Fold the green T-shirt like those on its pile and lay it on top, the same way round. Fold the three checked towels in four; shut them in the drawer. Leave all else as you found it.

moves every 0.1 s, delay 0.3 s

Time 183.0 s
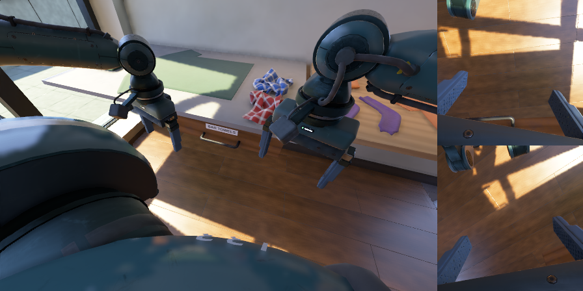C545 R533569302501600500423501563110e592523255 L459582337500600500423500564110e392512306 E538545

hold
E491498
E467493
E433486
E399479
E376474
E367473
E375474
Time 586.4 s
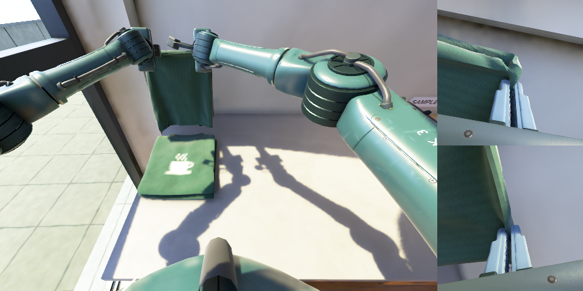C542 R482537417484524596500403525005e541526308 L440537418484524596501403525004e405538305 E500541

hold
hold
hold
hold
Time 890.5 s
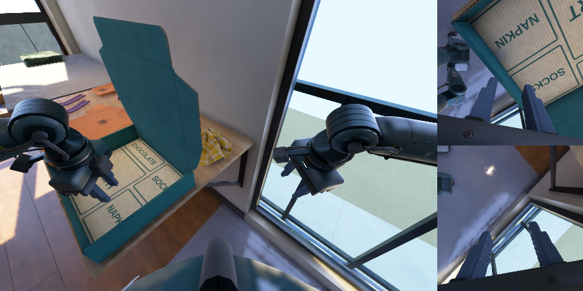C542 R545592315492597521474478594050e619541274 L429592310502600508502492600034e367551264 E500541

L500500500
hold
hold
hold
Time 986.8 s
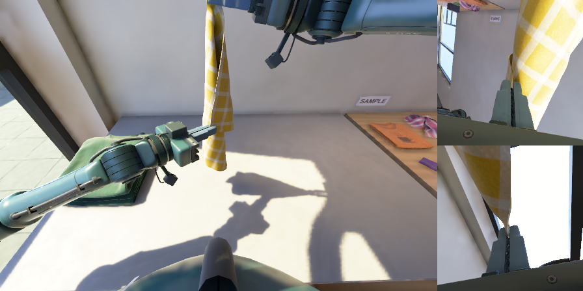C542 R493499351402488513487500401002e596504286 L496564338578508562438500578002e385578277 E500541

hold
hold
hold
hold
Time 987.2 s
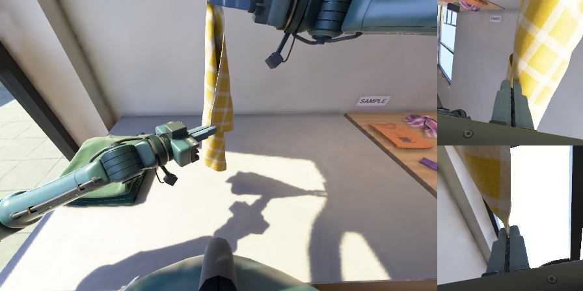C542 R493499351402488513487500401002e596504286 L496564338578508562438500578002e385578277 E500541

hold
hold
R502500499500503500500 L497499499499501501500
R505501498500507501500 L494497499499502502500
R509501496500512501500 L492496499499504503500
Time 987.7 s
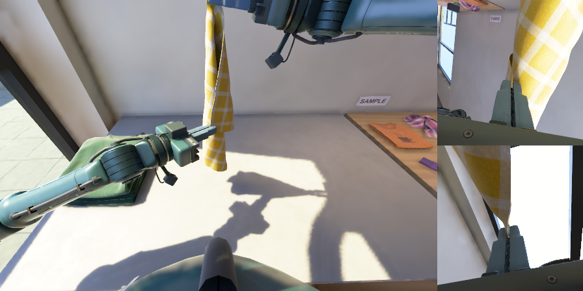C542 R493499351402488513487500401002e596504286 L496564338578508562438500578002e385578277 E500541

R512502496501515500500 L490495499498505503500
R513501496501516500500 L489495499498505503500
R512502496500516501500 L488494498498505503500
R510503496500514501500 L490495499498505503500
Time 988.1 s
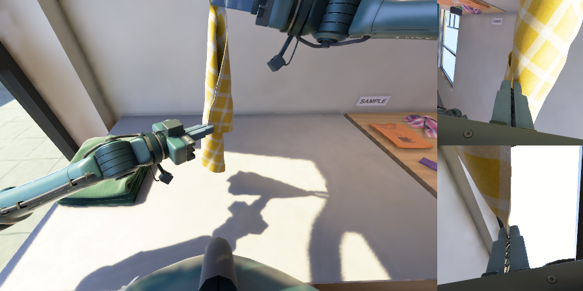C542 R495500350403487522478500402002e600505283 L494563338579511560440499580002e382573277 E500541

R509503497500513500500 L491495499498505502500
R508503497500513499500 L493495499498505502500
R510504498500514499500e505552511 L492494499498505503500
R513503499500516499500e501541508 L491493499498504504500
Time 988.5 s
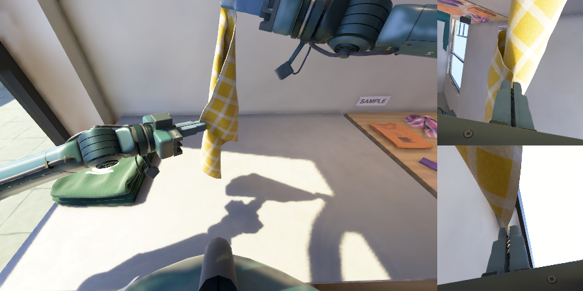C542 R500500349411486543457500410002e609514279 L489561338583517553446499584002e376561276 E500541

R512501499497516499500e500519504 L491492499498504505500e494467497
R510502498495515497500 L492493499499503506500e496472497
R509504498494515496500e500496501 L491492499499503506500e497478496
R509505498494515496500 L492492498499503507500e497486495
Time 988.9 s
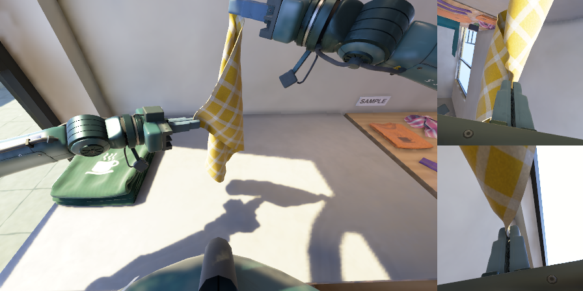C542 R505502347423488562437500422002e612534283 L485559337585523547452499588002e372545275 E500541

R508506498494515497500 L493491497499503507500e498491496
R509505498494515497500 L493491497499503506500
R509505498494515496500 L493491497498503506500
R509505498494514496500 L493491498499503506500
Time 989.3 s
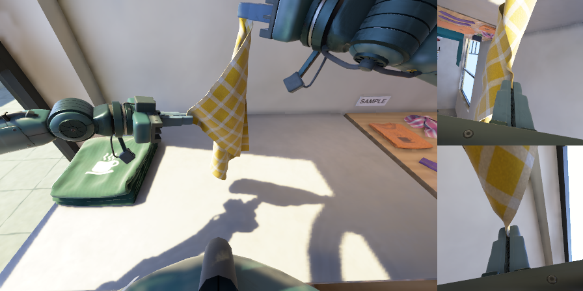C542 R508504346436497576424497435002e612533284 L482556337585530543456496589002e371539273 E500541

R508506498494514496500 L494491498499504507500
R508506498494515496500 L495492498499504507500
R508505498493515496500 L495492497499503506500
R508505498493515496500 L495492497499503506500
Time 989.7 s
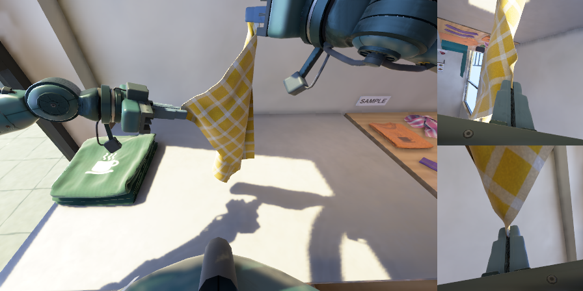C542 R513506345455507589411497455002e608527287 L478552336583540539460493592002e370536272 E500541

R508504498493514497500 L496492497499502506500
R507505499492513499500 L497493498500502506500
R507505499489512501500 L497493498501502506500
R506505498488511502500 L497494499501501506500
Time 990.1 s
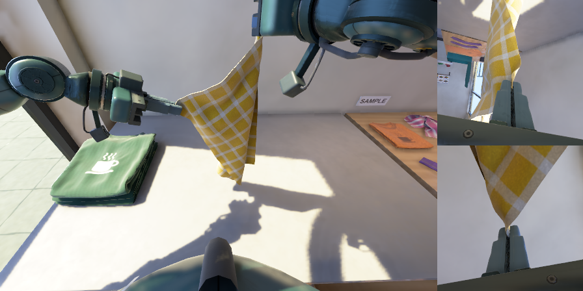C542 R516509344476518595403499476002e601520291 L476548335581548535465491593002e371534273 E500541

R505505497487510503500 L497494499501501505500
R505505498488510503500 L497494498501501505500
R505504498488510503500 L497493498501501505500
R504504498487510503500e488487502 L497494498501501505500
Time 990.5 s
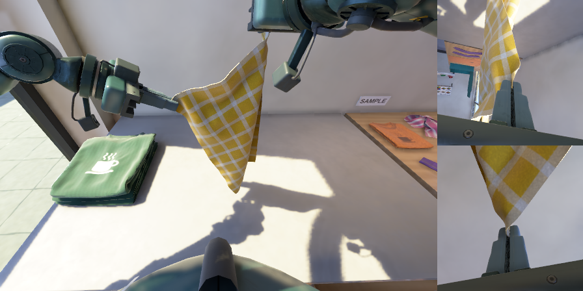C542 R519511343491533594400495493002e595515293 L475546334577554534468487594002e372531274 E500541

R504504497487510503500e490483498 L497495498501501505500
R504505497488510502500e491480495 L498494498502501505500
R504505497488510502500e492481494 L498494498502501505500
R504504497487510503500e492482494 L498494498501501505500
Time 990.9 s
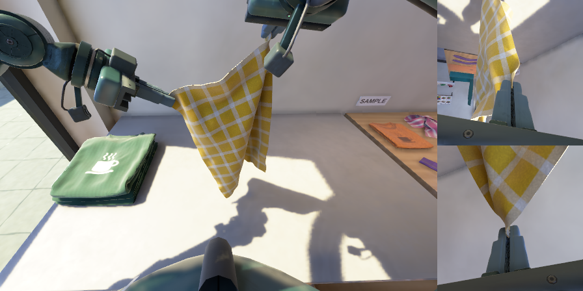C542 R520513342501547588401490506002e591512294 L473543334574559534470484594002e372530274 E500541

R504504497487510503500e492483494 L497494498501501505500
R503504497488510503500e492484494 L498495498501500505500
R503504496488510503500e492485494 L498495498501500506500
R503504496488510503500e492486494 L498495498501501506500
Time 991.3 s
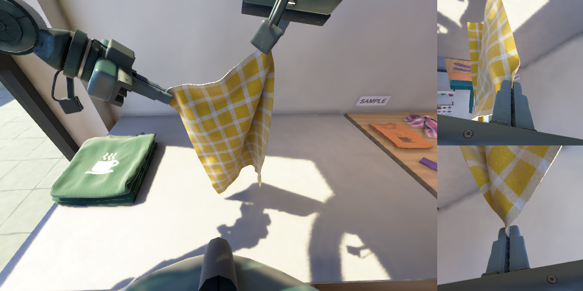C542 R522515341512564576404489525002e587502291 L472541333569564534473479594002e373527275 E500541

R503504496487510503500e492486494 L498495498502501505500
R503504496487510503500e492487494 L498495498502501505500
R503504495488510503500e492488494 L498495497501501505500
R503504495488510503500e492489494 L499495497501501505500
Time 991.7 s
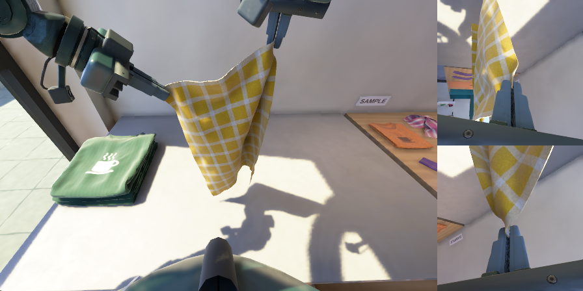C542 R523516339519577561409491540002e583496289 L471539332564568535475475594002e374524276 E500541

R504504495488510503500e492490495 L499495497501501505500
R503503495489510504500e493491495 L499495498501501505500
R503504495491510505500e496491494 L499495498502501505500
R502504495496511506500e501491491 L499496497503501505500
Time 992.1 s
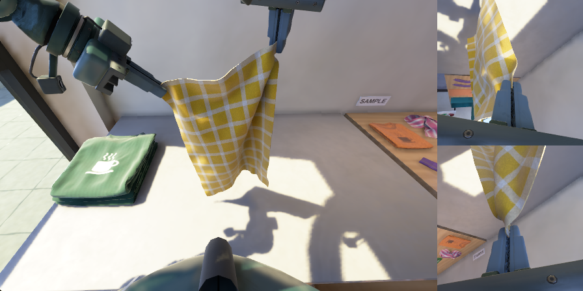C542 R525518337523588543416495555002e580491287 L470537331560572536478472593002e376522277 E500541

R502504496501511508500e507491488 L499496497503501506500
R502503496504511509500e511493487 L499496497503501506500
R503503495505512510500e514497489 L500495497503501505500
R502504495505512510500 L499496496504501505500
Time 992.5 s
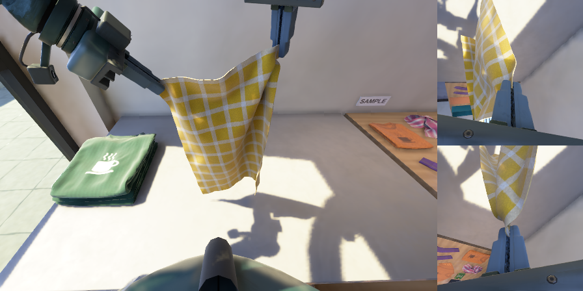C542 R526520335522593531425496566002e579489284 L470535330555575537481468593002e377520277 E500541

R502505495505512510500 L499496496504501505500
R503505494506511510500 L499496495504501505500
R503505493506511510500 L499496495503501505500
R503504492505512510500 L499495495503501506500
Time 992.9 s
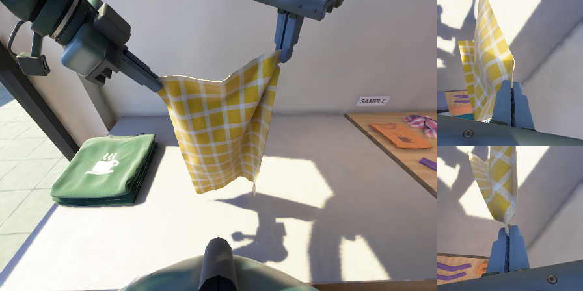C542 R526521333514593534439481577002e584487280 L469533329550577540485462591002e378517277 E500541

R503505492505512510500 L500495495504501506500
R503505492505511509500 L500496495504500505500
R504505491505511509500 L499496495504500505500e502492497
R504505491505512510500 L499496494503501505500e502492497
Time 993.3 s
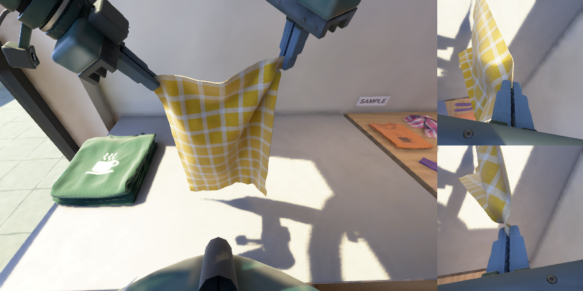C542 R528523331508591540456467583002e591489277 L469531327545578543489456589002e379515277 E500541

R504506491505512510500 L499496494503501505500e502492497
R503506491505511509500 L500496494503501505500
R503505492505510508500 L499497495503501505500
R503504493504508507500 L499498496503501504500
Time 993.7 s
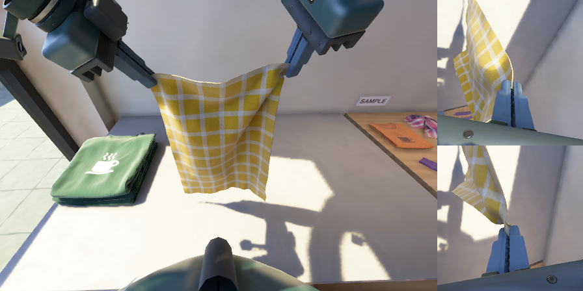C542 R529526327502588548479454586002e598491271 L469529324539579548494450587002e380511276 E500541

R502503495503506505500 L500498497502501503500
R501502497502504503500 L500499498501500502500
hold
L500500500
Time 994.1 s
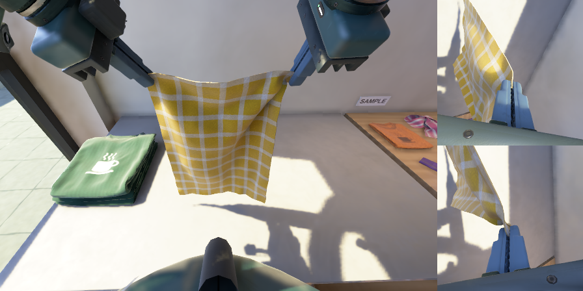C542 R531528324499585553494447585002e601492269 L468528323534579551498447585002e380509276 E500541

hold
hold
hold
hold
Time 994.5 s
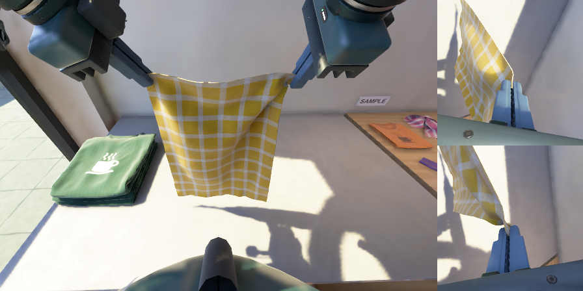C542 R531528323499584555499445584002e602492268 L468528322533579551499446584002e381509276 E500541

hold
hold
hold
hold
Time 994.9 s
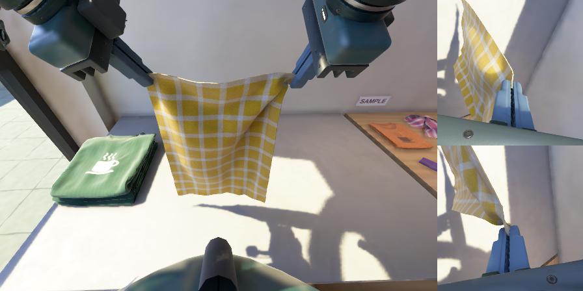C542 R531528323499584555499445584002e602492268 L468528322533579551499446584002e381509276 E500541

hold
hold
hold
hold
hold
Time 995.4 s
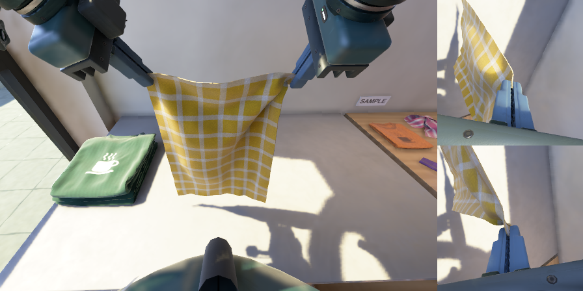C542 R531528323499584555499445584002e602492268 L468528322533579551499446584002e381509276 E500541

hold
R499502494 L497503494
R497506487 L494506487
R494511481499500500500 L490511481
R492516479498500500500 L489516479499501500500
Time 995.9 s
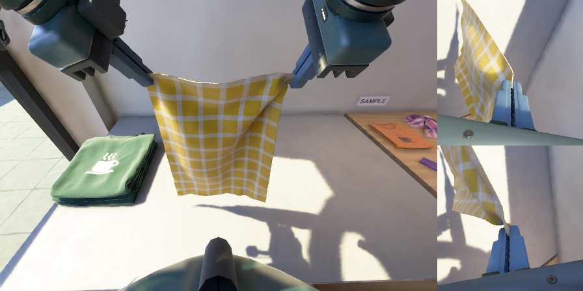C542 R531528323499584555499445584002e602492268 L468528322533579551499446584002e381509276 E500541

R491520482 L489521483
R492522487498500500500 L490523488
R493525492 L492526493498500500500
R494527497497500500500 L493527498
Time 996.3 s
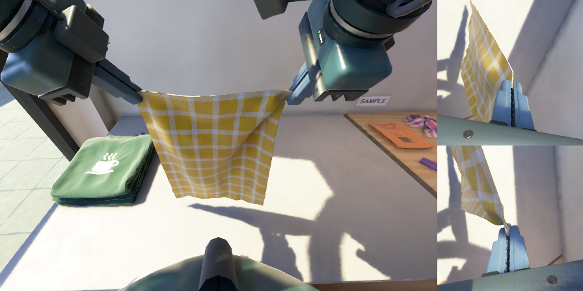C542 R528534315499584554499446584002e602491267 L464533314534579551499446584002e376512272 E500541

R496526506497500500500 L496526506497500500500
R498522515497500500500 L498522515
R499519522498500501500 L499519523498500500500e503504507
R499518526498500500500 L499518527497500500500
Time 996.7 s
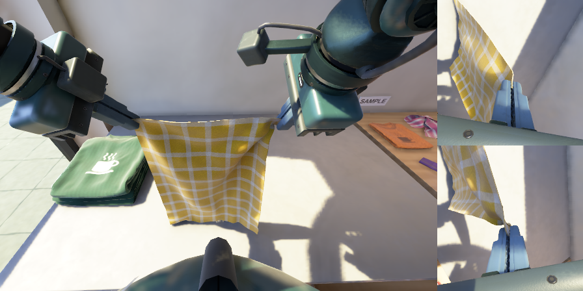C542 R525545313500586551499449586002e600493272 L461545313534581548499449586002e371520268 E500541

R499516527498500500500 L499516527497500500500
R499516526497500500500e494507512 L499516526498500500500
R500515525497500500500 L499515525498500500500
R500515525498500500500 L499515525498500500500
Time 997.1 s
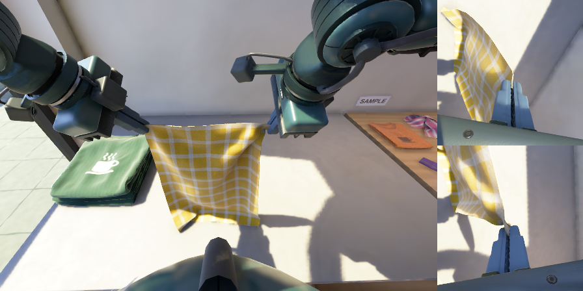C542 R525552322499588548498452588002e599496277 L460552322534583545499452588002e372522271 E500541

R499515525498500500500 L499515525498500500500
R499516524498500500500 L499517525498500500500
R499517524498500500500 L499517524498500500500
R499518524 L498517524e506503510
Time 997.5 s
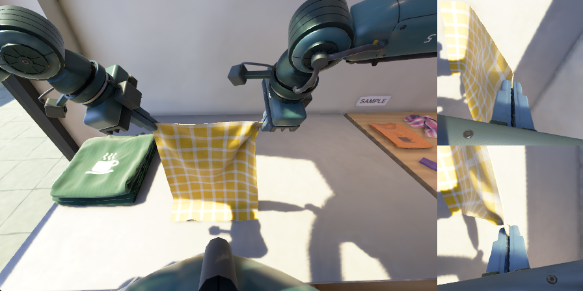C542 R525559333499590544499456590002e596499282 L460559332534584542499455589002e374524276 E500541

R500518523499500500500 L499518524499500500500
R500519523499500500500 L499518523
R499519523498500500500 L499519523499500500500
R499519522 L499519523499500500500
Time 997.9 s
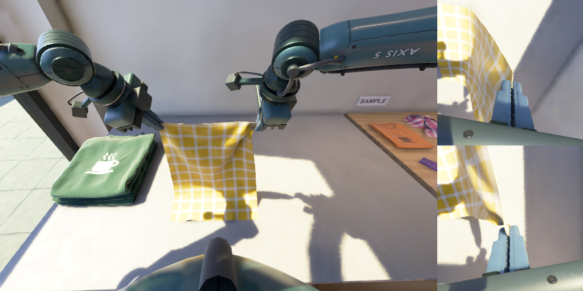C542 R525567344500591542499458591002e593505289 L460567344534585540500458591002e378526282 E500541

R499519522499500500500e491509510 L499520522498499500500
R500520522499500500500 L499520521
R499520521 L499519522499500500500
R500520521 L499520522
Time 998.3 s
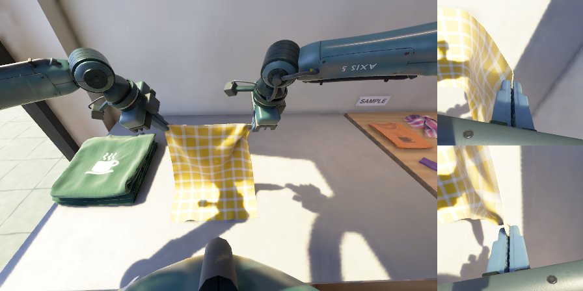C542 R524575354500592540498460592002e589510295 L460575353534586538499460592002e382529287 E500541

R500520522 L499521522
R500521522 L499521521e509507510
R499521521 L499521521e510506510
R499521520 L499521521
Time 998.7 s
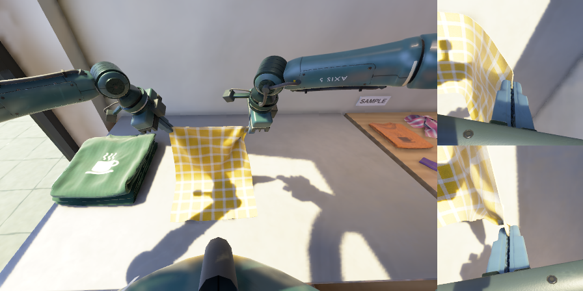C542 R525583362500592539498461592002e586514298 L460582361534587537499461592002e385532290 E500541

R499522520 L499521521
R500522520 L499521520
R500523519 L499522519
R500523519 L499524518501500500500
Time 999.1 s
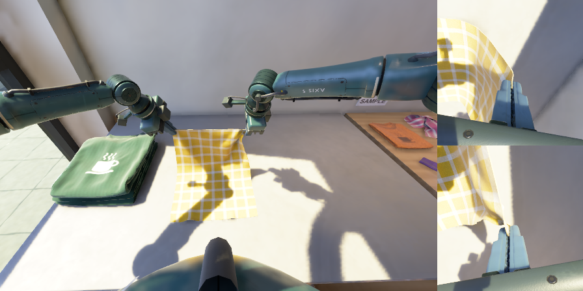C542 R524593372499592539498461592002e580522303 L460593371534587537499461592002e390537296 E500541

R499525519502500500500 L499525519503500500500
R499525516505501500500 L499524517505500500500
R500516504506500501500 L499515505506499501500
R500503490506500501500 L500504490506500501500e489496492
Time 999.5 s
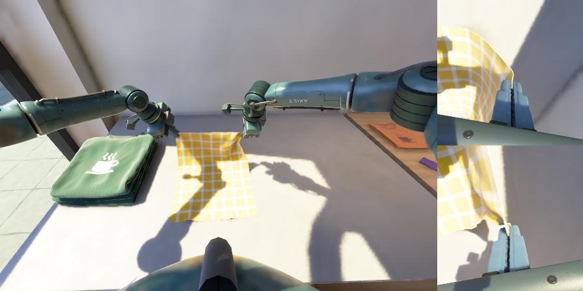C542 R524603380499592539499460592002e575530307 L460602379534586538500460592002e395543300 E500541

R501495476506500500500 L501497476506500500500
R501496468505500500500e516483492 L501496468505500500500
R500499466e514486492 L501499467
R500501468 L501502469501500500500
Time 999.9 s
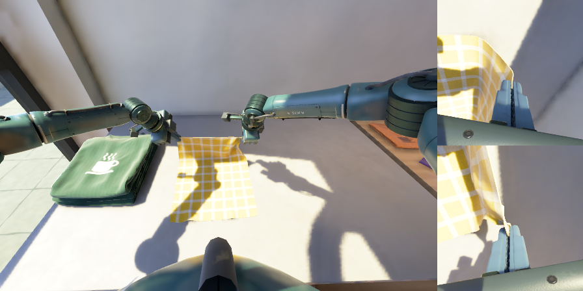C542 R524607377499588548499452588002e578529306 L460606377534582545499452588002e392544298 E500541

R501505470500501500500 L501505471
R501507471 L501508471
R501509472501500500500 L501510471501500501500
R501510472 L501511471e490502489
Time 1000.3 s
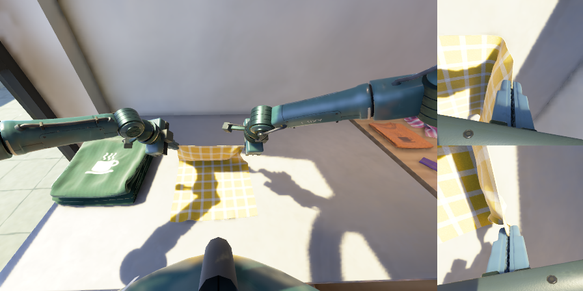C542 R524606366499587550499450587002e582525303 L460606365534581548499449586002e386543293 E500541

R501511471 L501511472
R500511472 L501511474
R500513473499500500500e504503499 L501513473499500500500
R501513474 L501514474
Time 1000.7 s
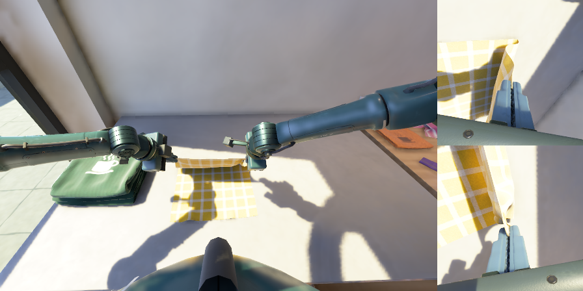C542 R525610354499586551499449586002e586525302 L460610353533581549499448586002e381545288 E500541

R501512476499500500500 L500514476499501500500
R501512480 L500513480
R500510485499500500500 L501510485499500500500
R500507489 L501507490
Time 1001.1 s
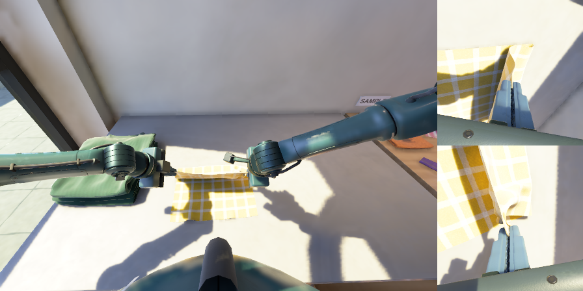C542 R525616341499586550499450586002e588528301 L460616341534581548499449586002e377548283 E500541

R500503495 L500503494
L500501498
hold
hold
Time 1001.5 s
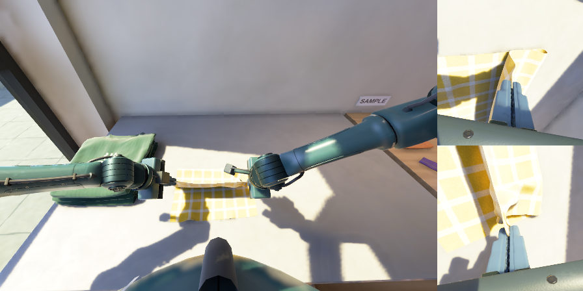C542 R525619336499587550499450587002e588530302 L460619336534581548499450586002e376550281 E500541

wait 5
R500492500 L500492500
R501482500500501499500 L500483500
R501472500500502498500e499479496 L500474499500500501500
R501468500500502497500e496476496 L499471498
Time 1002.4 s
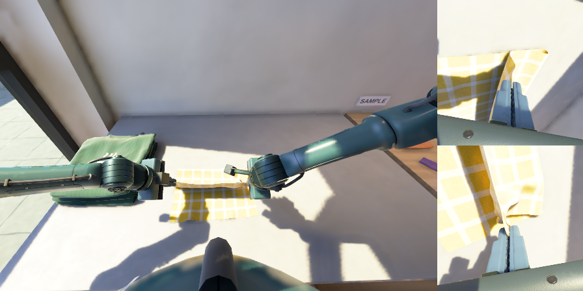C542 R525619336499587550499450587002e588530301 L460619336534581547499450587002e376549281 E500541

R501470500500502496500 L500472497500499501500
R501475500500502496500 L500477496500499501500
R501481500500501497500 L500482496
R501485500500501497500 L500487496500500501500
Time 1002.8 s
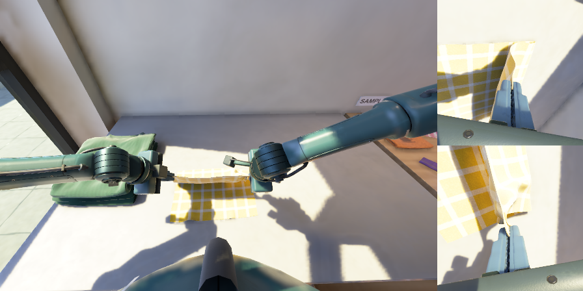C542 R525607336503587550499450587002e588521300 L460608335533581548499450586002e375545280 E500541

R501491500500502497500 L500493494
R501497499500502497500 L500498493499499501500
R501505494500502497500 L500504490
R501511487499502497500 L501510486
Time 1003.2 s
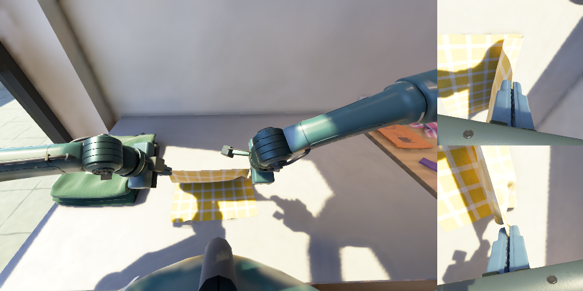C542 R525600336508586550499450587002e587517299 L460601333531582548499450586002e374542279 E500541

R501517482498502497500 L500517483e498506496
R501519480498501497500 L501520482499500500500e499506498
R501521480498501497500e488509507 L501520484
R501520483498501498500e488509507 L500519486499501501500
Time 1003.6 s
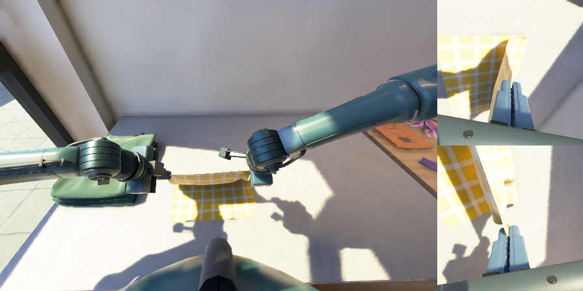C542 R526602333513586548499451587002e584518301 L460604329530583548499450587002e374544278 E500541

R500519486498501498500 L500519488498501501500
R501520487498501498500 L501520489498500500500
R501521489498501498500 L500520490498500500500
R501522490498501499500 L500520490498500500500
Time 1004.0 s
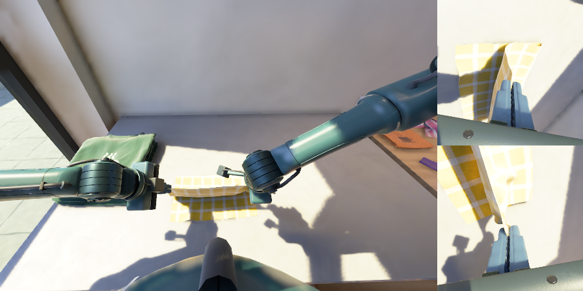C542 R526611325517587546499454589002e579522304 L460612322530583546499452588002e374547277 E500541

R501522491498501499500 L500520492
R501522492498501500500 L500521493499500500500
R500519494498500500500 L500519494499500500500
R500517495498500500500 L500517495499500500500
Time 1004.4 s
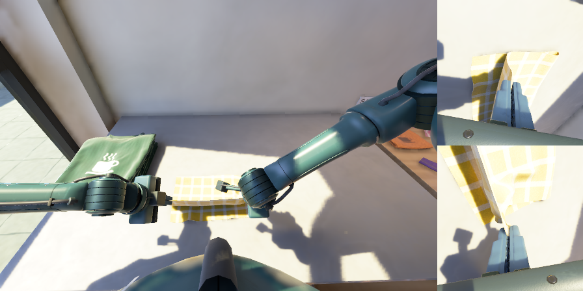C542 R526619321520588544499456590002e577527306 L460619318530585544499454589002e374550277 E500541

R500513497498500500500 L500513496499500500500
R500510498 L500509498
Re502507500 L500504499
hold
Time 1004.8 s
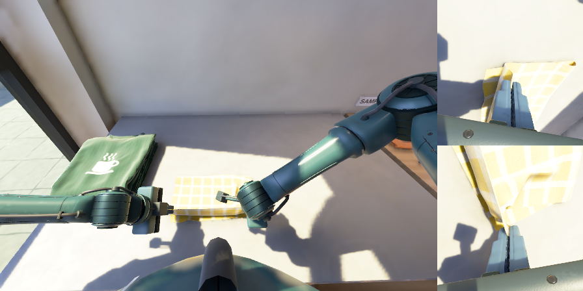C542 R526627318520589541499458591002e575534307 L460627316530585543499455589002e375554277 E500541

R500500500
hold
hold
hold
